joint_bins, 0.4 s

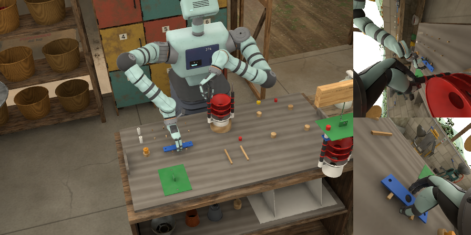R joints 111 66 -134 117 -156 43 -83, 496 -257 37, -1 0 -100, 100 0 -1, 46, tips 13 10 105, 20 69 105, 5 69 106. L joints 70 23 -42 124 81 -108 25, 403 -65 220, 58 -1 -81, 0 100 -1, 4, tips 14 -27 104, 13 -51 105, 6 -37 56. Torso joints 270. Base. Camera 1873 -493 1306, -78 14 -62, 24 97 -8

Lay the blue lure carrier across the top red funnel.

125 129 132 128 129 130 124 84 128 137 128 128 119 128 128 119 128 128 128 128 128 128 128 128 9 127 132 129 128 125 129 128 128 128 128 128 128 128
